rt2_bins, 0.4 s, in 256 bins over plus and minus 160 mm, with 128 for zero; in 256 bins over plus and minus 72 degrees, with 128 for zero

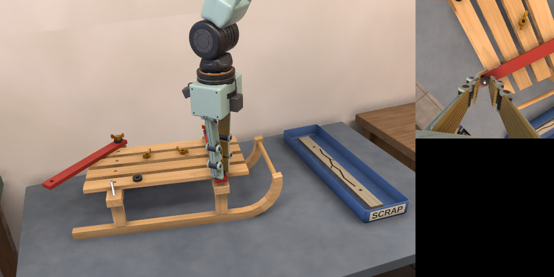R 642 208 184, 0 0 -100, 41 -91 -1, 24. Base. Camera -97 773 764, 72 -52 -47, -61 -79 -5

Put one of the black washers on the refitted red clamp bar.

0 128 128 128 128 128 128 194 128 128 128
